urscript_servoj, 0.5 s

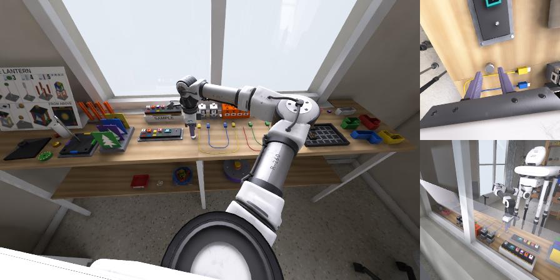R joints 31 104 -93 101 -76 85 -33, 719 171 52, -1 1 -100, 98 21 -1, 35. Torso joints 585. Base. Camera 248 12 525, 66 10 -74, 16 -99 0
servoj([0.5477, 1.8119, -1.6173, 1.7601, -1.3312, 1.4770, -0.5832])
rq_move(175)
set_torso([0.585])
set_base([0.000, 0.000, 0.0000])

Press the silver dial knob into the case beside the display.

servoj([0.5447, 1.7794, -1.6596, 1.7756, -1.3725, 1.4411, -0.5708])
